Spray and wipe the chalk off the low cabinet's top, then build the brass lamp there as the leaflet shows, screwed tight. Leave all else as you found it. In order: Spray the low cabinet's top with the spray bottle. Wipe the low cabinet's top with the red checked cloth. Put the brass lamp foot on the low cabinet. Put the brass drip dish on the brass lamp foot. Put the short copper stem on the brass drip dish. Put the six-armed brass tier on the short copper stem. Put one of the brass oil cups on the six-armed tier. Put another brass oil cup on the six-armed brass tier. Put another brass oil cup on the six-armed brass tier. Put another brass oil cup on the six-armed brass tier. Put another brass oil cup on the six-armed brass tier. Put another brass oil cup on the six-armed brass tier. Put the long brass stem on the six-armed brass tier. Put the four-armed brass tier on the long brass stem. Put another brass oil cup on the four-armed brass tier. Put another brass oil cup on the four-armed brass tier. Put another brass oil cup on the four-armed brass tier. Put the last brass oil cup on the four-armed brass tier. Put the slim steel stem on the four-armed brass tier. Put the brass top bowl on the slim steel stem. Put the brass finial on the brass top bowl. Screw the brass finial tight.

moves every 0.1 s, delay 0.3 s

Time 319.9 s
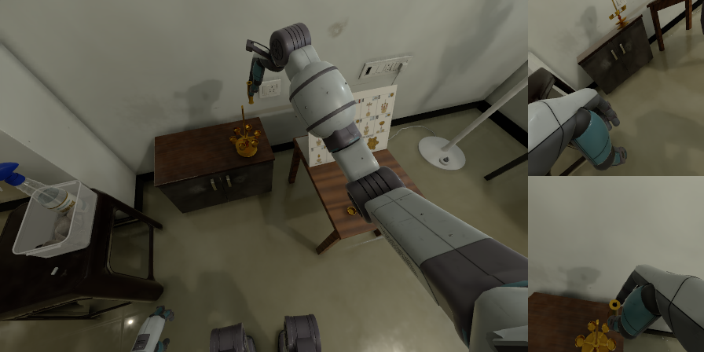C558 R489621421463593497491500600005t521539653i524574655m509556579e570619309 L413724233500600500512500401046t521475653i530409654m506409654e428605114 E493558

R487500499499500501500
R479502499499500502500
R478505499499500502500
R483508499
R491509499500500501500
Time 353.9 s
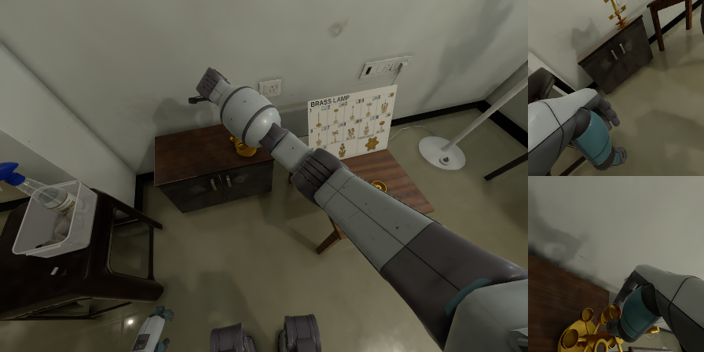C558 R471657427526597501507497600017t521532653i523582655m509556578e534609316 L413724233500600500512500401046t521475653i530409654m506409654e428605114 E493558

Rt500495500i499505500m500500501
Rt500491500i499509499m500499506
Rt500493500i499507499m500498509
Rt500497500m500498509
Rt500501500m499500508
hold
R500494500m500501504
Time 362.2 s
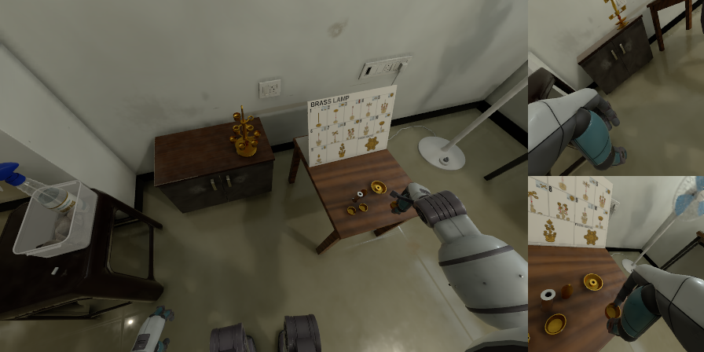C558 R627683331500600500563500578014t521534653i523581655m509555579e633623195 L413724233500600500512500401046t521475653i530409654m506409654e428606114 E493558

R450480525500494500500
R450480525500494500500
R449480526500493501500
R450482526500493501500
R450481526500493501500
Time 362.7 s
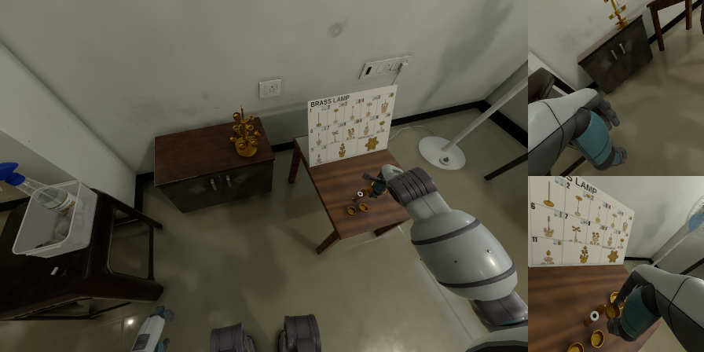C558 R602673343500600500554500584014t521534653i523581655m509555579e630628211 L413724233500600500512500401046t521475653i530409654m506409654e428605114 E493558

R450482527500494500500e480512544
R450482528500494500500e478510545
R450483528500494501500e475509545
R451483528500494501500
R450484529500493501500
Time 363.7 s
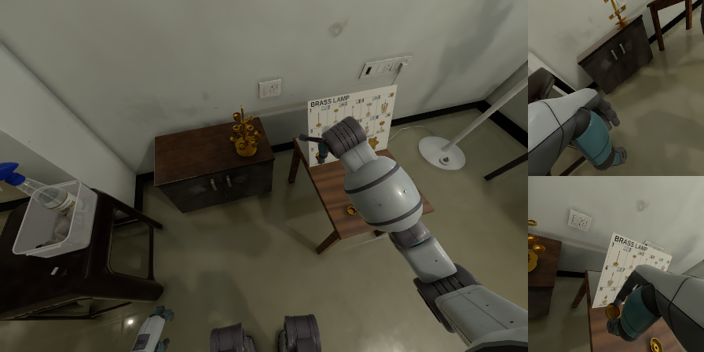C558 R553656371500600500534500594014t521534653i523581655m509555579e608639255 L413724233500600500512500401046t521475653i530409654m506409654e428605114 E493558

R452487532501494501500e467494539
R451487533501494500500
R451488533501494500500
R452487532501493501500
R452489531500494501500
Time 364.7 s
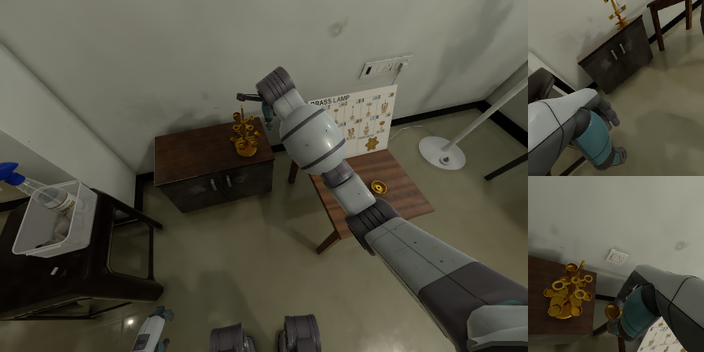C558 R504644403500600499514501599014t521534653i523581655m509555579e571632294 L413724233500600500512500401046t521475653i530409654m506409654e428605114 E493558

R479504509e497487514
R491502504e501494506
R499501500
hold
hold
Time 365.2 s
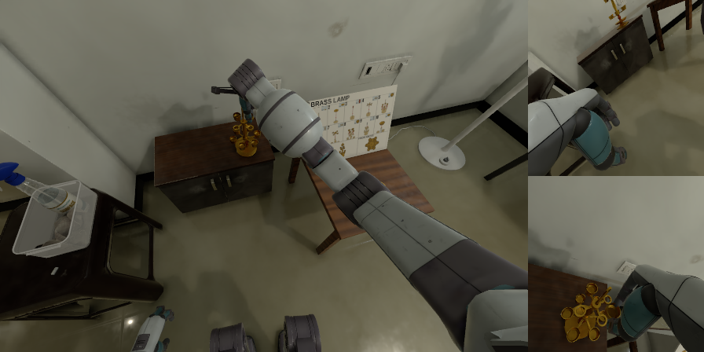C558 R486644412500600500511500599014t521534653i523581655m509555579e562622307 L414724233500600500512500401046t521475653i530409654m506409654e428605114 E493558

hold
R502510500501500501500
R504520500502500502500
R504528500
R503526500501500502500
R501522499
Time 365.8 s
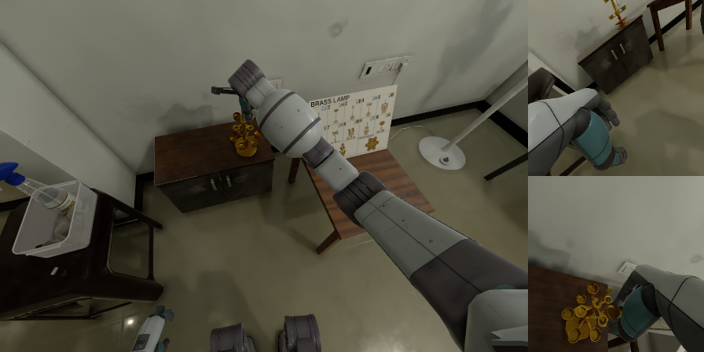C558 R486645412499600501511500599014t521534653i523581655m509555579e563622307 L414724233500600500512500401046t521475653i530409654m506409654e428605114 E493558

R500515500
R499507500
hold
hold
hold
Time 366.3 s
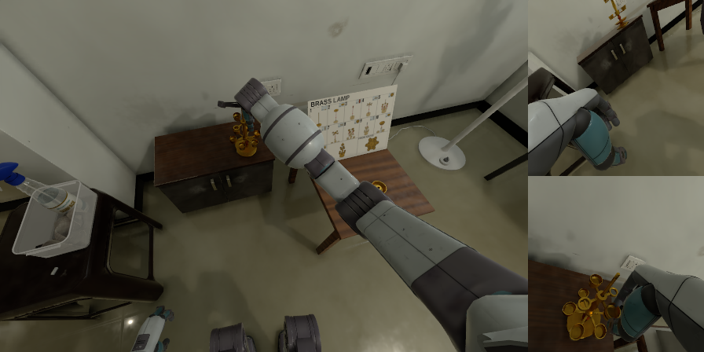C558 R487657412497600502511499599014t521534653i523581655m509555579e564626302 L413724233500600500512500401046t521475653i530409654m506409654e428605114 E493558

Rt501505499i501495499
Rt500499500i500499500
Ri500501500
hold
Rt500499500i500501500
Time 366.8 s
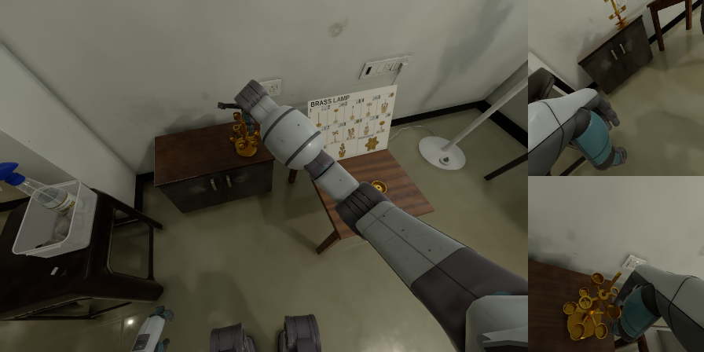C558 R487658412497600502511498599014t521534653i523581655m509555579e564626302 L413724233500600500512500401046t521475653i530409654m506409654e428605114 E493558

Ri500501500
Rt500495500i499505500m500500501
Rt500493500i499508500m500499506
Rm500500507
Rm500500507
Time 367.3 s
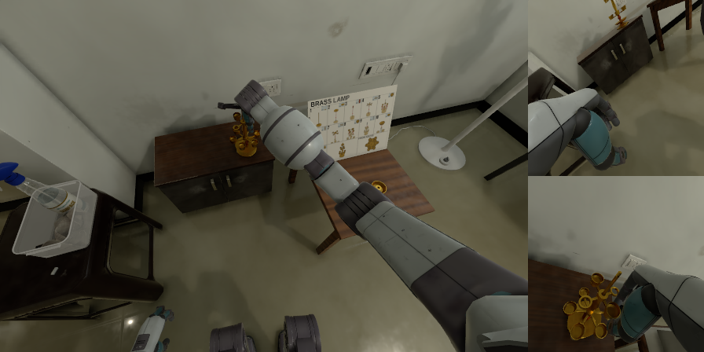C558 R487658412497600502511498599017t521532653i523583655m509555579e564626302 L413724233500600500512500401046t521475653i530409654m506409654e428605114 E493558

Rm499500508
hold
R500494500m500500503
R501484500m500500502
R508475498e509493505
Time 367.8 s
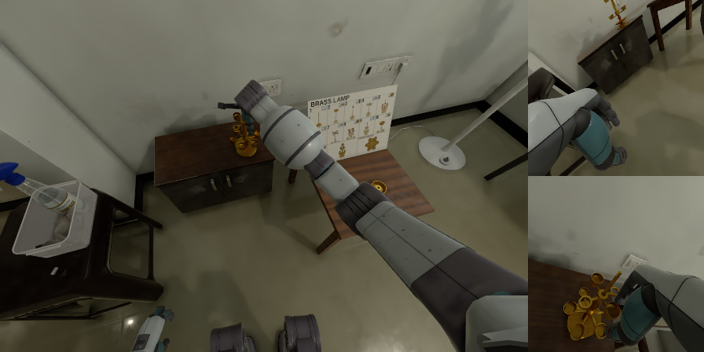C558 R487658412497600502511498599027t521526653i522591655m509554588e564626302 L413724233500600500512500401046t521475653i530409654m506409654e428605114 E493558

R521472492e521495502
R535476485
R545485478499500500500
R548494472498499500500
R549502468497499499500
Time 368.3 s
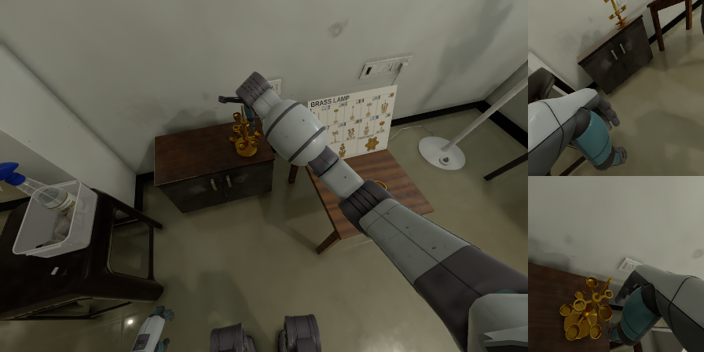C558 R491650411497600502511498599027t521525653i522591655m508554592e568625303 L414724233500600500512500401046t521475653i530409654m506409654e428605114 E493558

R547506466497498499500e547506472
R547509465497499500500e548504470
R547510464497499500500
R546511464496499499500
R546511464497498499500
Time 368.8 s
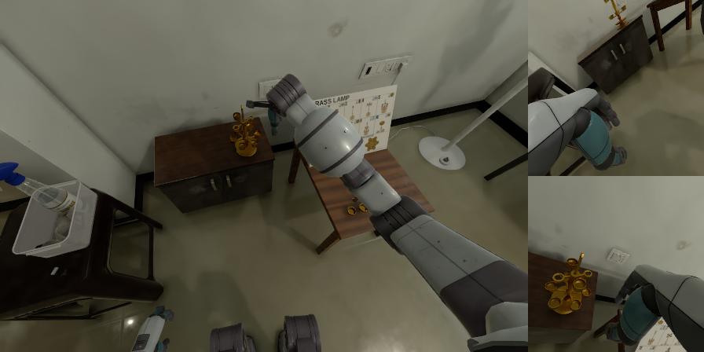C558 R513646397498600500510500600027t521525653i522591655m508554592e589628292 L413724233500600500512500401046t521475653i530409654m506409654e428605114 E493558

R545513464497498498500
R545515464
R543516465498500497500e542490463
R542518464498500496500
R541520464499499495500
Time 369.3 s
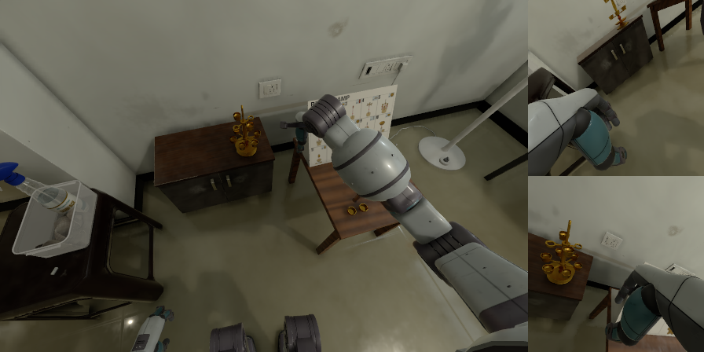C558 R536651379499600497507503600027t521525653i522591655m508554592e612629274 L413724233500600500512500401046t521475653i530409654m506409654e428605114 E493558

R540522464499499494500
R540523465500500493500
R538526465500500492500
R537528465501500491500e529481465
R536528465501500491500e526480467
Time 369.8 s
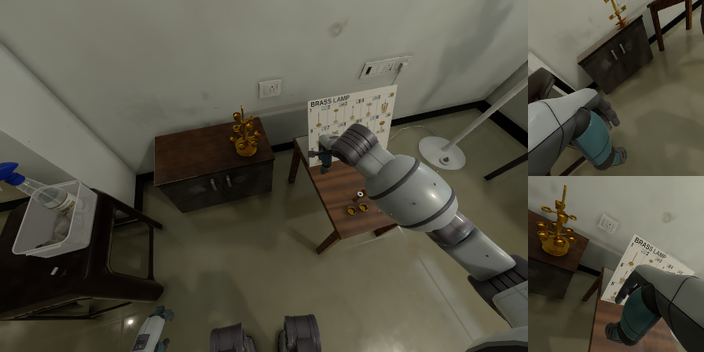C558 R557660361506600495506504600027t521525653i522591655m508554592e631623254 L413724233500600500512500401046t521475653i530409654m506409654e428605114 E493558

R536528466501500491500e524479467
R536529466501501492500e521479468
R535530467501501493500
R531527471501500495500
R524521479
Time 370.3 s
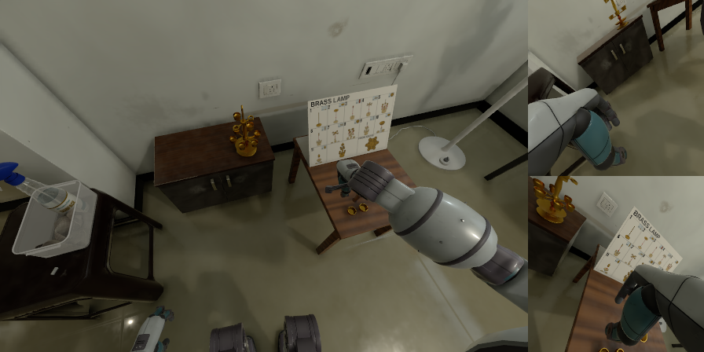C558 R576674343520598497507502600027t521525653i522591655m508554592e645613236 L413724233500600500512500401046t521475653i530409654m506409654e428605114 E493558

R515513487500500499500
hold
hold
hold
R500500500
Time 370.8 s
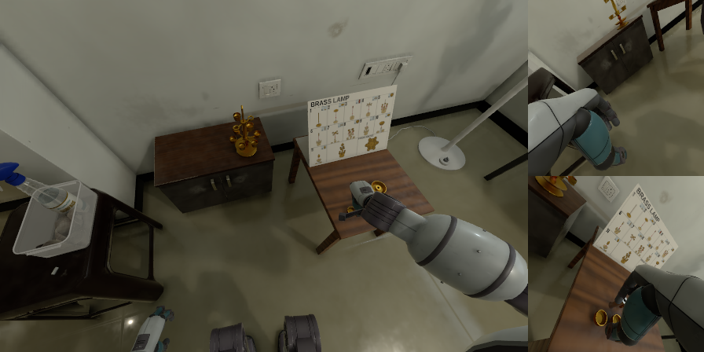C558 R590685331527596498507500600027t521525653i522591655m508554592e653605225 L413724233500600500512500401046t521475653i530409654m506409654e428605114 E493558

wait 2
R499508501
R499516501
R498524501
R499524501
R499522500e493510499
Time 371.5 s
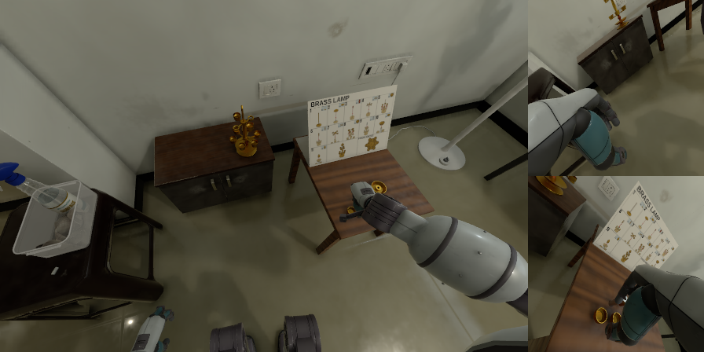C558 R590686331527596498507500600027t521525653i522591655m508554592e652605224 L413724233500600500512500401046t521475653i530409654m506409654e428605114 E493558

R500516500e496506500
R499509500
hold
hold
Rt500502500i500497500
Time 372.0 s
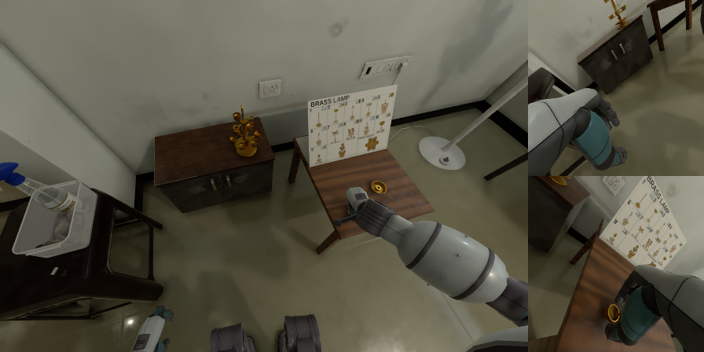C558 R590697331527596498507500600027t521525653i522591655m508554592e648611223 L413724233500600500512500401046t521475653i530409654m506409654e428605114 E493558

Rt500505500i500494500
Rt500508500i501491500
Rt500510500i501494500
Rt500503500i501494500
Rt500499500i500497500
Rt501502499i501492498m500500499
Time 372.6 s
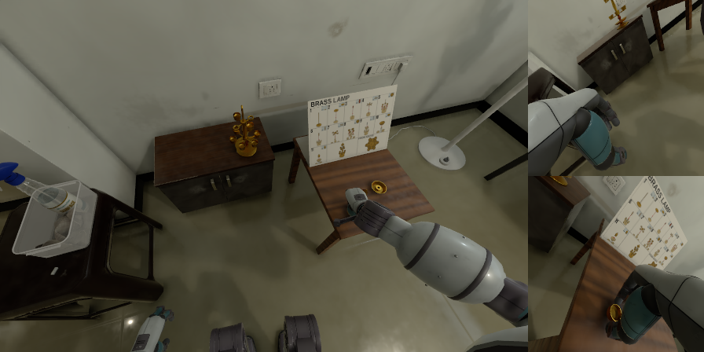C558 R590698331527596498507500600020t521530653i522586655m508554592e648611223 L413724233500600500512500401046t521475653i530409654m506409654e428605114 E493558

Rt501509498i501490497m500499496
Rt501511497i501490497
Rt501513498i501490498m500500496
Rm500500496
Rm500500496
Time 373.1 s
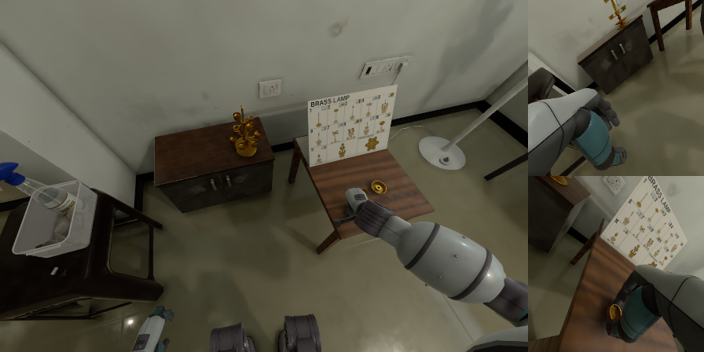C558 R590698331527596498507500600016t521531653i523581655m508554591e648611223 L413724233500600500512500401046t521475653i530409654m506409654e428605114 E493558

Rt502511497m500500496
hold
R500494500m500500496
R500484500
R495472503500499500500
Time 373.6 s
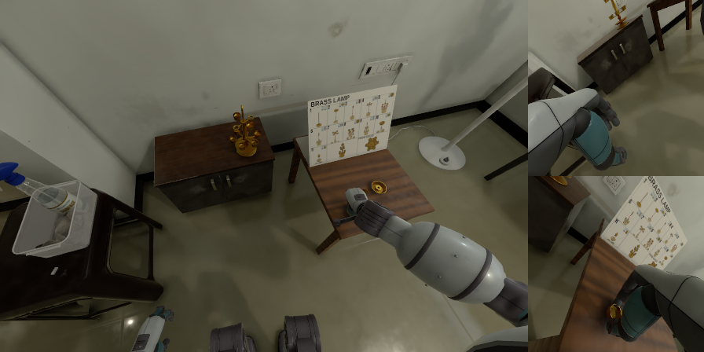C558 R590697331527596498507500600015t521533653i523582655m509553585e648611223 L413724233500600500512500401046t521475653i530409654m506409654e428605114 E493558

R486462507500498500500t501510498m500501498
R474460514500497500500e497502520
R462466520500495500500
R454473524499494499500m500502499
R451476525499493500500
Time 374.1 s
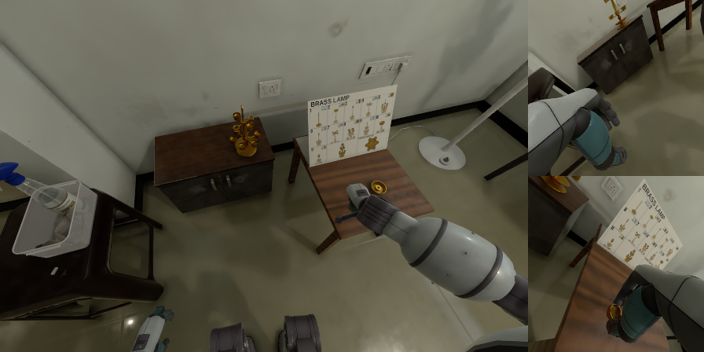C558 R588688332527596499506500600015t521533653i523582655m509554581e650609225 L413724233500600500512500401046t521475653i530409654m506409654e428605114 E493558

R451475526500493500500
R451476525500493500500e469524537
R450477525500494500500e467522539
R450477526500494500500e466520539
R450478526501493501500e463517539
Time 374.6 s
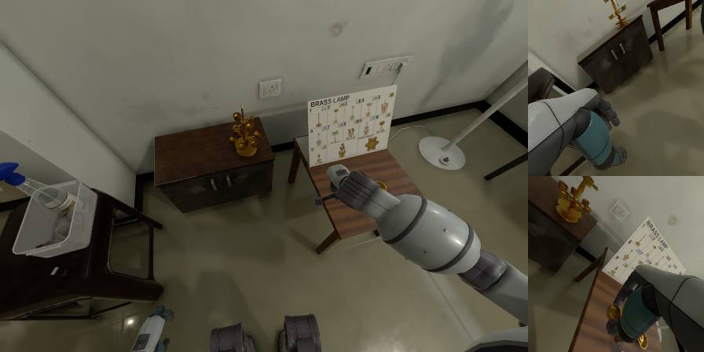C558 R566674344527596501496500600016t521533653i523582655m509556579e639619240 L413724233500600500512500401046t521475653i530409654m506409654e428605114 E493558

R450479525500493501500e462514539
R450479525500493500500e461512539
R450479526500493500500e459509540
R449481526500493500500e459507539
R449481527501493501500e459503538
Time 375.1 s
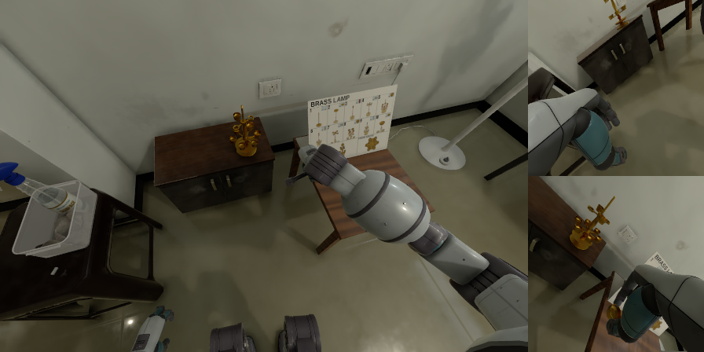C558 R541663356527596504485500599016t521533653i523582655m509556579e621629260 L413724233500600500512500401046t521475653i530409654m506409654e428605114 E493558

R449482526501493501500e458501537
R449483526500493501500e458498535
R449484526500493500500e457496534
R449484527501493500500e457493533
R449485527501493501500e457492532
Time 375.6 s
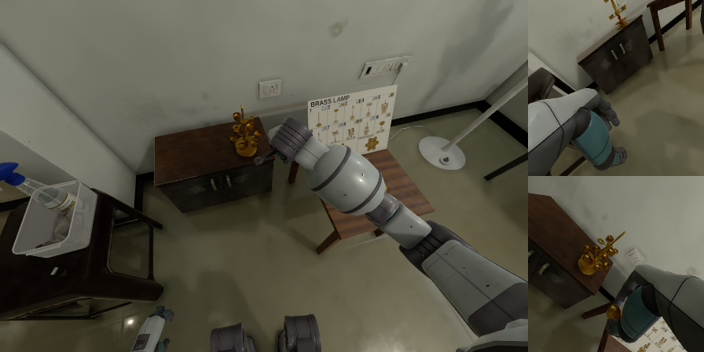C558 R516653370526596507473500596016t521533653i523582655m509556579e601632279 L413724233500600500512500401046t521475653i530409654m506409654e428605114 E493558

R449485529501493501500e457489531
R452487533500494501500e458487530
R456491538500495500500e459484529
R463496544501497501500e461483526
R469501549501498501500e464481524
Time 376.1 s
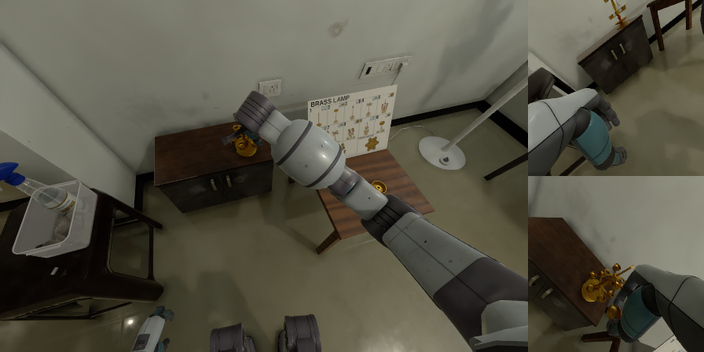C558 R490645384525596510462500592016t521533653i523582655m509556579e579628296 L413724233500600500512500401046t521475653i530409654m506409654e428605114 E493558

R477504546
R484505537
R491503523
R497501511
hold
